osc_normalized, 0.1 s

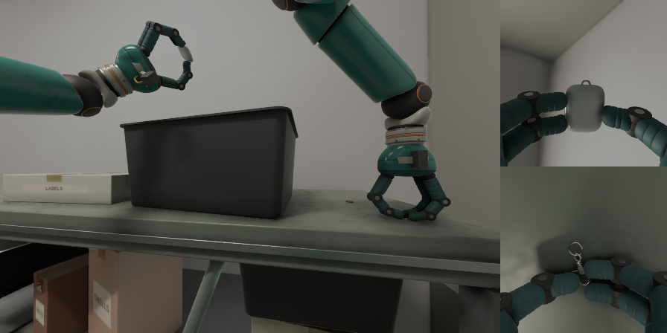R 224 -506 -1, 0 0 -100, -79 -61 0, 3, tips 0 -12 129, 12 8 130, -12 8 130. L 570 -203 373, -22 -78 59, 52 -60 -60, 29, tips 0 24 130, 12 -22 131, -12 -22 131. Camera 170 -58 100, 76 -65 1, -65 -76 0

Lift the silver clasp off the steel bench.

[0.001, 0.001, 0.010, 0.000, 0.000, 0.000, 0.99, 0.000, 0.000, 0.000, 0.000, 0.000, 0.000, 0.000, 0.000, 0.000, 0.000, 0.000, 0.000, 0.000, 0.000, 0.000, 0.78, 0.000, 0.000, 0.000, 0.000, 0.000, 0.000, 0.000, 0.000, 0.000]
